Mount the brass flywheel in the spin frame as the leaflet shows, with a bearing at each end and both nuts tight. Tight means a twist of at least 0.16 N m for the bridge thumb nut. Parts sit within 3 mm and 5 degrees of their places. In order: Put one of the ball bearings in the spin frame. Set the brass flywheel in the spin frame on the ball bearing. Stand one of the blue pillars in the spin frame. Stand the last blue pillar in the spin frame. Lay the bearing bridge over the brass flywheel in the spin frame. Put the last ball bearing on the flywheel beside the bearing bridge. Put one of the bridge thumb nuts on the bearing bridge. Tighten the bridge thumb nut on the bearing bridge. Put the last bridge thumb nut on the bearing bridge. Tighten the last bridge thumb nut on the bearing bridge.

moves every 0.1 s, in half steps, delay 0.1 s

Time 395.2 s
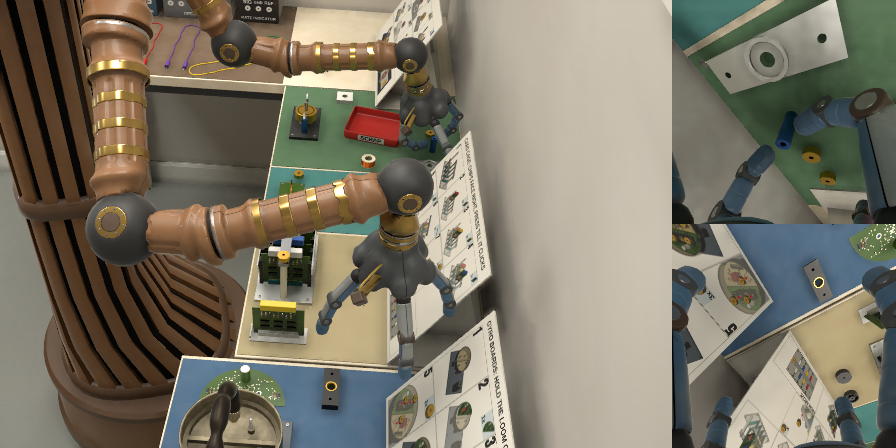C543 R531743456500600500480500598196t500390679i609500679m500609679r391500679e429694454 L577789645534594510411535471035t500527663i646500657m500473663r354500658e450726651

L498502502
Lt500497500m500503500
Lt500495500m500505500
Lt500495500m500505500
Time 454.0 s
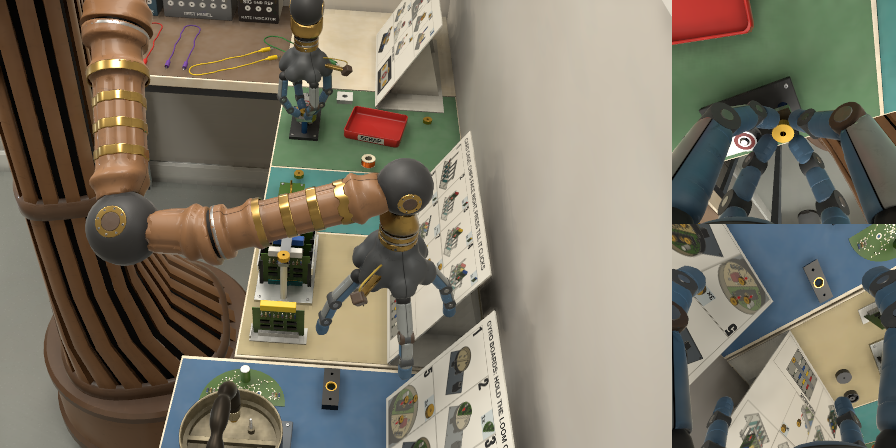C543 R531743456500600500480500598196t500390679i609500679m500609679r391500679e429694454 L493776658500600500537500407025t500522679i522501679m502477679r478500678e491621720

L498500500500494500500t500502500i501499500m499499500
L498500500500458500500
L498500502500416500500m498500500r500500501
L496500504500398500500
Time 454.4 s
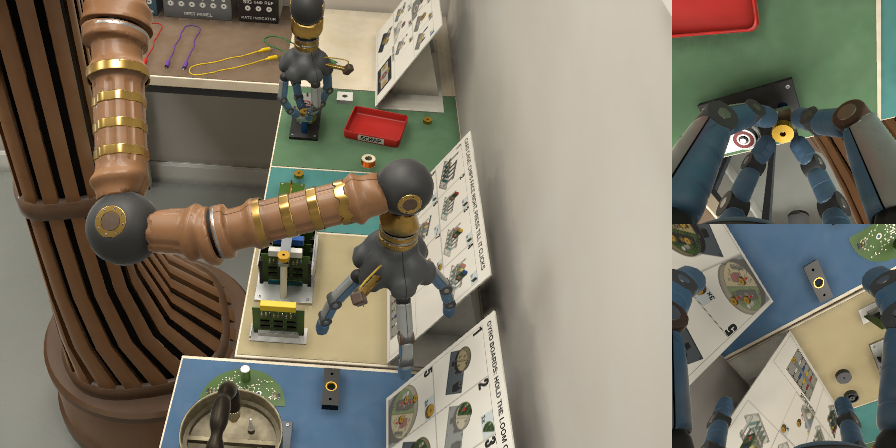C543 R531743456500600500480500598196t500390679i609500679m500609679r391500679e429694454 L493776657500600500550500413029t500524678i524501679m501475679r476500678e490623722

L496500504500394500500r500500501
L498500500500392500500
L498500500500392500500
L498500500500394498500e454564540
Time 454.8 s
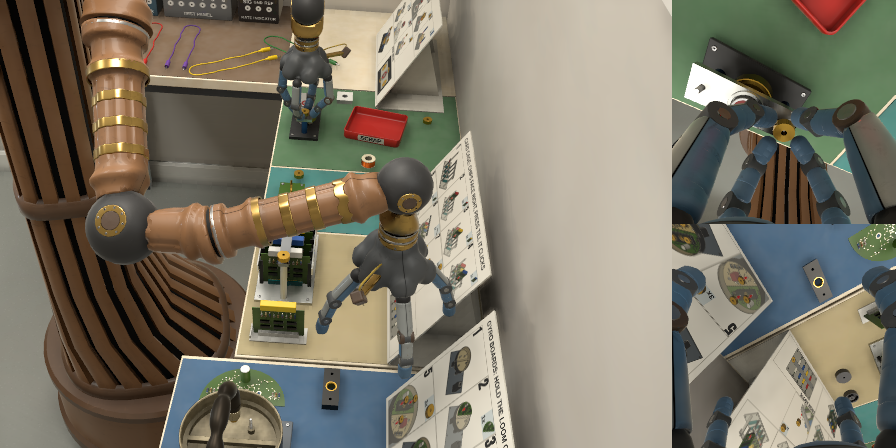C543 R531743456500600500480500598196t500390679i609500679m500609679r391500679e429694454 L493776658499600500599501486029t500524679i524500679m500475679r476500679e477641738

L498500500500394498500
L496500500500394500500
L498500502500394500500
L498500502502394500500
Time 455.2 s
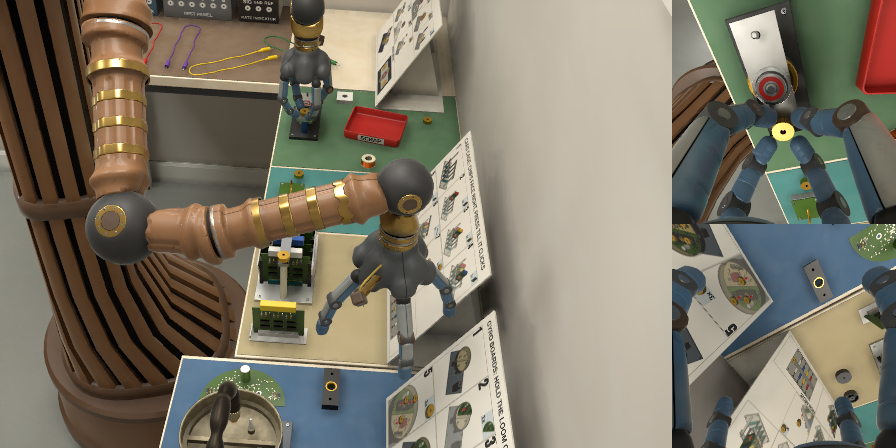C543 R531743456500600500480500598196t500390679i609500679m500609679r391500679e429694454 L493776657500600499577501563029t500524679i524500679m500475679r476500679e465656746

L498500502502394500500
L498500500500394500500e447572509
L498500500500392498500
L498500502500392498500
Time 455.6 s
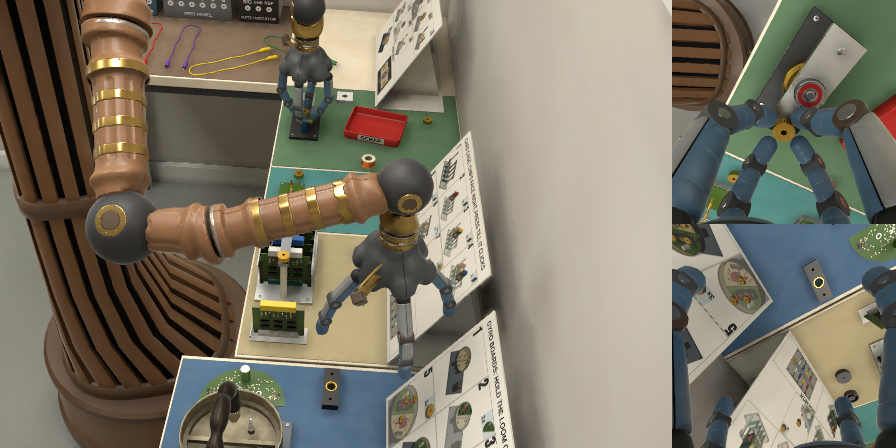C543 R531743456500600500480500598196t500390679i609500679m500609679r391500679e429694454 L493776658499600499506501600029t500524679i524500679m500475679r476500679e452673748

L498500502500394500500
L498500502502394500500
L496500500502394500500e446576479
L498500500500394500500
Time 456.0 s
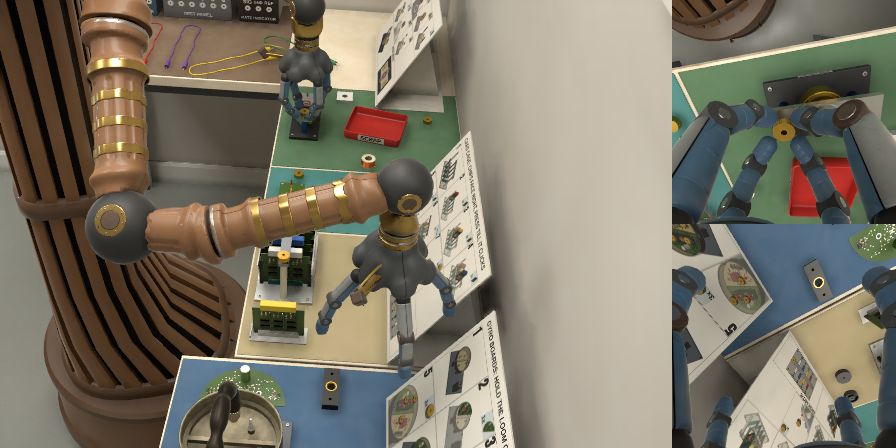C543 R531743456500600500480500598196t500390679i609500679m500609679r391500679e429694454 L493776658500600500431500572029t500524679i524500679m500475679r476500679e439690746

L498500500500394500500
L496500502502394500500
L498500502502392498500
L498500500502392498500e445572445
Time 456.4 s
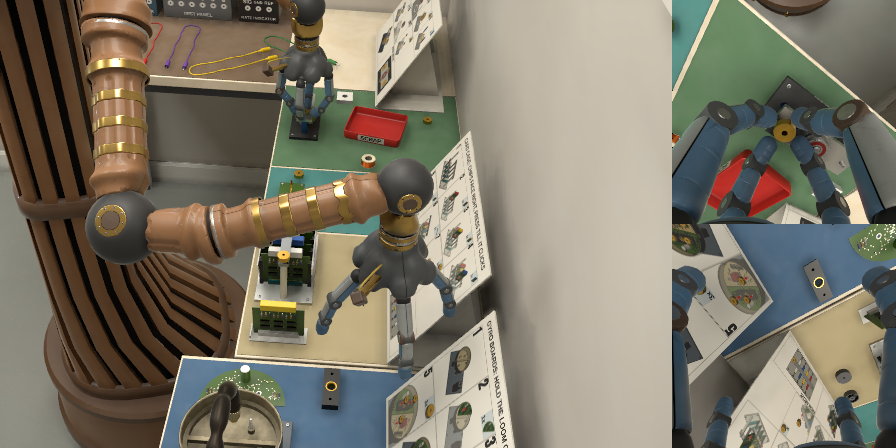C543 R531743456500600500480500598196t500390679i609500679m500609679r391500679e429694454 L493776658499600499400499499029t500524679i524500679m500475679r476500679e424708737

L498500500502394500500
L498500502502394500500
L498500502502394500500
L498500500502394500500
